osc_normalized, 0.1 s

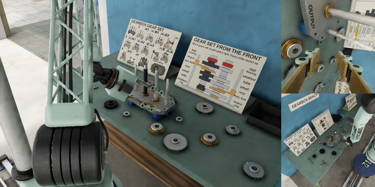R 576 190 133, 67 -48 -57, 60 -11 79, 50. Camera -160 -394 798, 61 57 -55, 69 -73 0

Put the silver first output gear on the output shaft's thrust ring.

[0.057, -0.072, -0.017, 0.041, 0.079, -0.004, -0.02]
